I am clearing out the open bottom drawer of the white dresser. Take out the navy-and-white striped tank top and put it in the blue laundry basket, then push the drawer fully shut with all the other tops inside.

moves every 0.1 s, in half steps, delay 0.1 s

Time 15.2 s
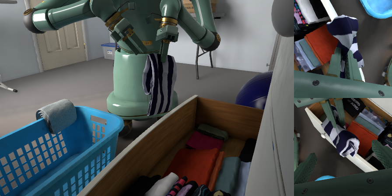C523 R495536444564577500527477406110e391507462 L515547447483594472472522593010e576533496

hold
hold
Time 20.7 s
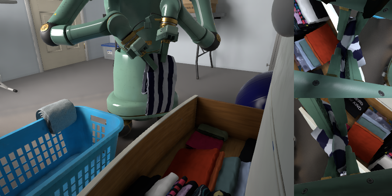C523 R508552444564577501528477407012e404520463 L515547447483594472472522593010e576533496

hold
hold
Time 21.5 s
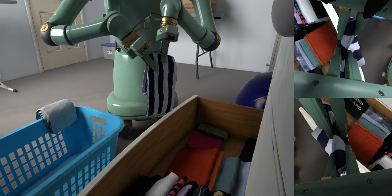C523 R508552444564577501528477407012e404520463 L515547447483594472472522593010e576533496

hold
hold
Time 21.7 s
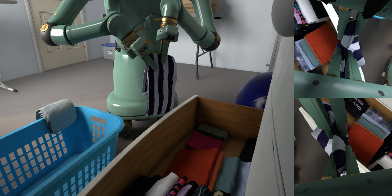C523 R508552444564577501528477407012e404520463 L515547447483594472472522593010e576533496

hold
hold
hold
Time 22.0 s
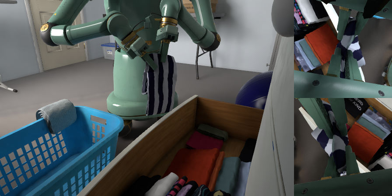C523 R508552444564577501528477407012e404520463 L515547447483594472472522593010e576533496

L500496502498500500540
L500494502498500500540
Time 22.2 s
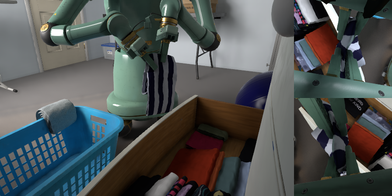C523 R508552444564577501528477407012e404520463 L515547447483594472472522593010e576533496

R494498499500502500500 L500496500500500500536
R484498498500506502500
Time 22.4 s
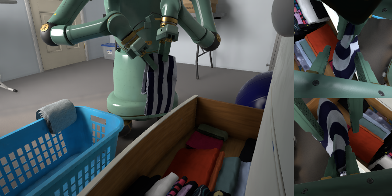C523 R508552444564577501528478407011e404520463 L515546447482594472472523593052e576533496

R469498494500512502500
R457498492502516502500
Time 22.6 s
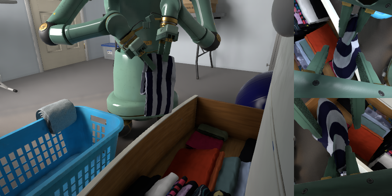C523 R506552443563578499526478406011e403519463 L515546447483594472472522593055e576533495

R440498488503520504500
R425498486503526506500 L500500502
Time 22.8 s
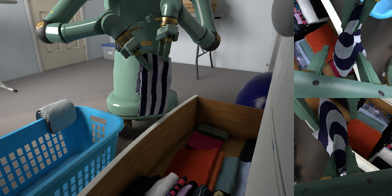C523 R501552442562578496520479404011e399518465 L515546447482594472472522593055e576533495

R409498482505532505500 L499508504498496498500
R401498481505536507500 L499518508496492497500
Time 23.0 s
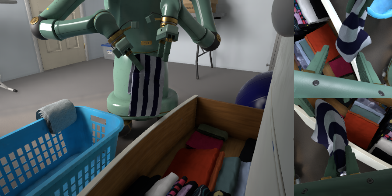C523 R493552441560580491511481402011e393514468 L515546447483594472472523593055e576533495

R396500480505538507500 L499532510491486495500
R399500481505538507500 L500546514489482493500
